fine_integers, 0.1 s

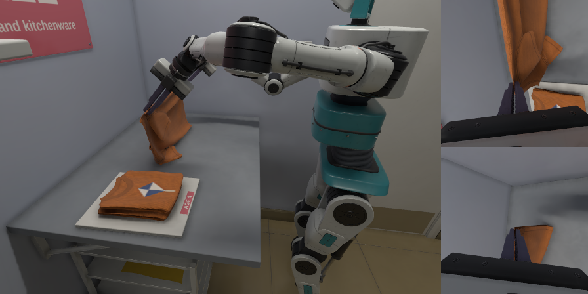R 735 -159 234, 70 12 -70, -69 -11 -71, 4. L 672 227 236, 66 11 -74, -73 -13 -67, 5. Base. Camera 208 845 503, 28 -83 -49, -95 -32 1
73450,-15852,23414,-18721,15903,-6620,410,67153,22685,23576,-19212,16202,-6194,485,0,0,0

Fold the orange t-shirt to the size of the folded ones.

75122,-15538,22085,-18905,16054,-6455,561,68832,23033,22162,-19213,16219,-6155,667,-15,-1,-5
